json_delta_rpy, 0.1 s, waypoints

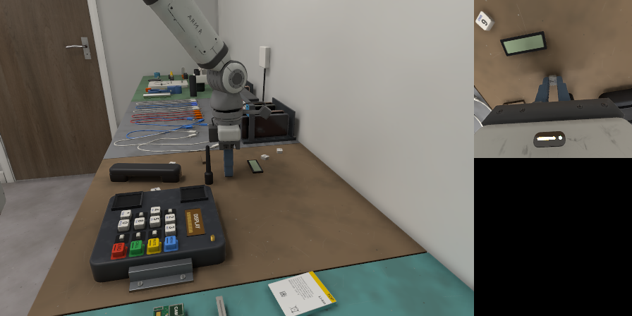R 637 104 19, 0 0 -100, -34 -94 0, 15. Base. Camera 370 -506 339, 39 83 -40, 90 -43 0

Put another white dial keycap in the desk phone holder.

{"arm": {"position": {"x": 0.0, "y": 0.0, "z": 10.0}, "grip": 0.09}, "base": {"forward": -0.8, "left": 0.0, "turn_left": 0.0}}
